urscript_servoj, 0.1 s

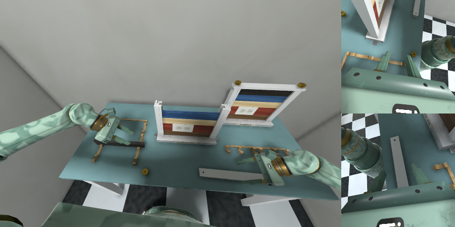R joints 18 74 -47 104 -80 61 -109, 327 -290 76, -2 71 -71, 100 3 0, 70. L joints 32 68 -43 114 -96 70 -81, 388 232 163, 4 -68 -74, -100 -5 0, 42. Torso joints 349. Base. Camera 141 9 624, 67 8 -74, 12 -99 0
servoj([0.3181, 1.2925, -0.8210, 1.8224, -1.3986, 1.0577, -1.8983]) # right
rq_move(92) # right
servoj([0.5573, 1.1947, -0.7499, 1.9853, -1.6837, 1.2131, -1.4165]) # left
rq_move(157) # left
set_torso([0.349])
set_base([0.000, 0.000, 0.0000])

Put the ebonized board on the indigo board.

servoj([0.3187, 1.2924, -0.8213, 1.8226, -1.3997, 1.0581, -1.8975]) # right
servoj([0.5445, 1.2111, -0.7401, 1.8038, -1.5685, 1.2712, -1.6676]) # left
rq_move(153) # left
